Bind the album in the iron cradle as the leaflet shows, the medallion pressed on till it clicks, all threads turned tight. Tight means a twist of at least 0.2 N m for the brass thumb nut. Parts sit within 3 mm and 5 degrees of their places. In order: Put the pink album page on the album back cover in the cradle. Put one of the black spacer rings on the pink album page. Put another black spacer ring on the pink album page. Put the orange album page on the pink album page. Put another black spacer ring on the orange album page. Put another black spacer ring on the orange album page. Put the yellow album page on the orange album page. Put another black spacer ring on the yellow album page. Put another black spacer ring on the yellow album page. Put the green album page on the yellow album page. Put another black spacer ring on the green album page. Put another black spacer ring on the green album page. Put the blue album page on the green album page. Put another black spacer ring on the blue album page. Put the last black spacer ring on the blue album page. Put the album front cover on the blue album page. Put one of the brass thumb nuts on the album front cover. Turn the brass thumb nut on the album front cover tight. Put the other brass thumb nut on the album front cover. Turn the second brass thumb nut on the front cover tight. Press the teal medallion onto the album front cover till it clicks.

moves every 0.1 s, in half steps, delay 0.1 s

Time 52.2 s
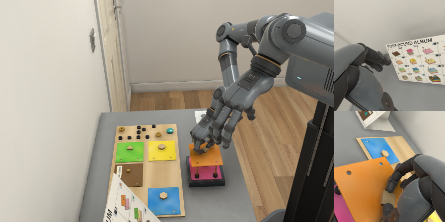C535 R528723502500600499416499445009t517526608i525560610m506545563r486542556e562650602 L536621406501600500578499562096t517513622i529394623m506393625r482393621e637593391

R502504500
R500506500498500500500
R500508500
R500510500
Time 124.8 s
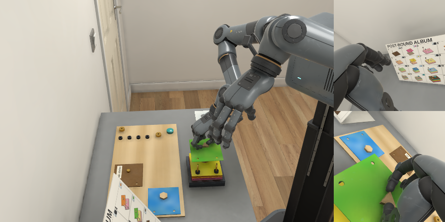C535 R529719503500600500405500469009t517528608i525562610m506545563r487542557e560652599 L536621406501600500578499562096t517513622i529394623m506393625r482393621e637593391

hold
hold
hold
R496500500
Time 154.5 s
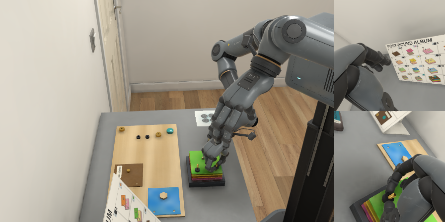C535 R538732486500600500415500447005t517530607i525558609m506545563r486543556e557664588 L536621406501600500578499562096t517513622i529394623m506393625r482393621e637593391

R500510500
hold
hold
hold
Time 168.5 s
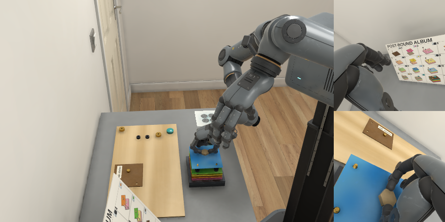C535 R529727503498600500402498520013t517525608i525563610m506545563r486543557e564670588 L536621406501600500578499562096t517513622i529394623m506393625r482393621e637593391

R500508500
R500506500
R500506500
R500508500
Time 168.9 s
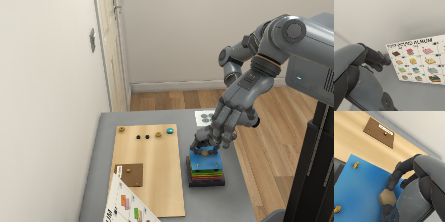C535 R529729503498600500402498520013t517525608i525563610m506545563r486543557e564670588 L536621406501600500578499562096t517513622i529394623m506393625r482393621e637593391

R500508500
R500506500e496496500
R500506500t502503498e496496500
R500504500e498498500
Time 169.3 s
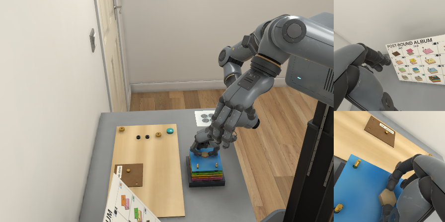C535 R529730503498600500402498520013t517525608i525563610m506545563r486543557e564670588 L536621406501600500578500562096t517513622i529394623m506393625r482393621e637593391

Re500500502
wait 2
Rt500502499i499493497
Rt500501500i500499500
R500498500t500499500i500501500
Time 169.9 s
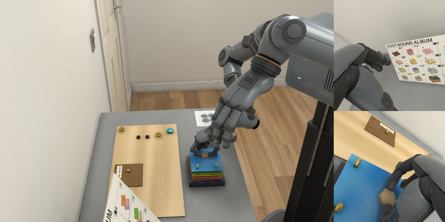C535 R529730503498600500402498520013t518525608i525563610m506545563r486543557e564670588 L536621406501600500578499562096t517513622i529394623m506393625r482393621e637593391

Rt500498500i500502500
Rt500497500i500502499
Rt500497500i500502499
Rt500495500i500507500m500499503r500499503
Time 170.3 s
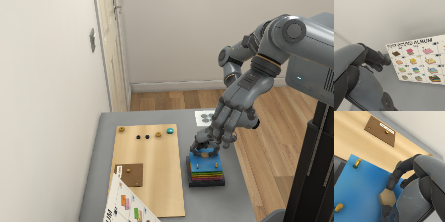C535 R529730503498600500402498520016t517523609i526566610m506545563r486543557e564670588 L536621406501600500578500562096t517513622i529394623m506393625r482393621e637593391

Rt500497499i500506500m500498507r500499505
Rt500500499m500499508r500499505
Ri500501499m500499507r500499505
R500490500m500501505r500499505
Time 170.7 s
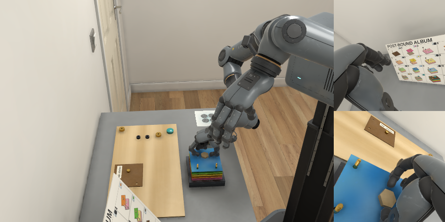C535 R529730503498600500402498520022t517519608i526572610m506543569r487542561e564670588 L536621406501600500578499562096t517513622i529394623m506393625r482393621e637593391

R500468500r500499504
R490446508500502500500m500501502
R467436529500506500500
R443444552500510498500r500500501e489452538
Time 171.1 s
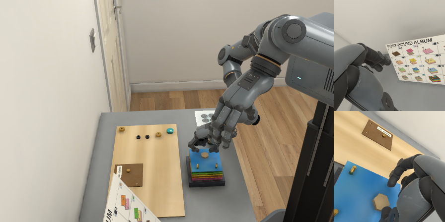C535 R527722505498600500402498522021t517521608i526572609m506544574r487541566e563666591 L536621406501600500578499562096t517513622i529394623m506393625r482393621e637593391

R424468568500516498500e491446542
R412490577500520500500e499452536
R408500579500522500500e503462526
R408500579502524500500e503472520
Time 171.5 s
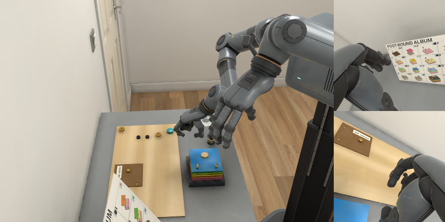C535 R510716520499600499406499534020t517521608i526572609m506544574r487541567e562656599 L536621406501600500578500562096t517513622i529394623m506393625r482393621e637593391

R410500579502526500500e498480510
R408504579502528500500e494486504
R410512579500528500500e492494498
R412524575500526502500e490506490
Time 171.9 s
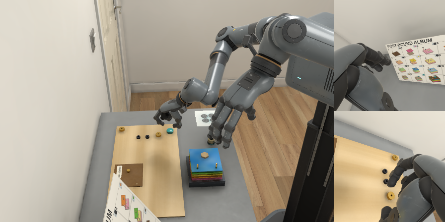C535 R490716537500600500415500552020t517521608i526572609m506544574r487541567e561653600 L536621406501600500578500562096t517513622i529394623m506393625r482393621e637593391

R418542570502522502500e485514482
R428562562502520500500
R447582544500518500500
R469588525500512502500
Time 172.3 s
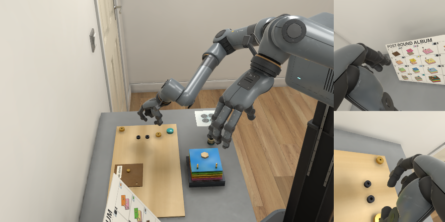C535 R473727552501600500425501566020t517521608i526572609m506544574r487541567e558658594 L536621406501600500578500562096t517513622i529394623m506393625r482393621e637593391

R486574510500506502500
R498550502
R502524498
hold
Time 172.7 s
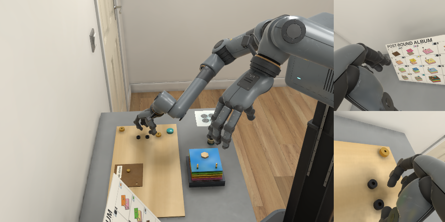C535 R470741555501600499428501569020t517521608i526572609m506544574r487541567e558664589 L536621406501600500578499562096t517513622i529394623m506393625r482393621e637593391

hold
hold
R504518500t500504500i500496500
R504534502t500505500i500495500e500508492
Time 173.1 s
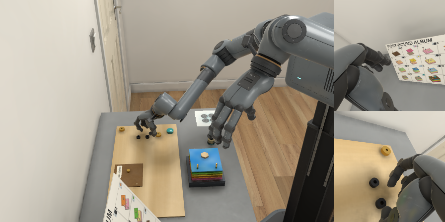C535 R470741555500600500428500569020t517521608i526572609m506544574r487541567e558664589 L536621406501600500578500562096t517513622i529394623m506393625r482393621e637593391

R502532500
R500520500i500495500
R500510500i500495500
Rt500501500i500495500
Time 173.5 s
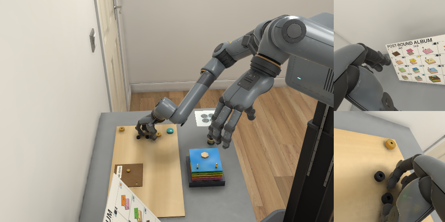C535 R471748555500600500428500569013t517526608i526566609m506544574r487541567e558666587 L536621406501600500578499562096t517513622i529394623m506393625r482393621e637593391

Rt500502500i500495500
Rt500503500i500495500
Rt500504500i500495500
Rt500504500i500495500
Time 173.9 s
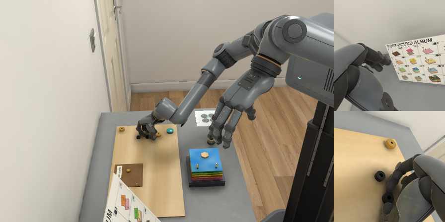C535 R471748555500600500427500569008t518528608i525560609m506544574r487541567e558666587 L536621406501600500578500562096t517513622i529394623m506393625r482393621e637593391

Rt500502500i500498500
Rt500501499i500499499r500500499
Rt501503498i500497498m500499498r500500497
R500502500t501505498i500495497m500500497
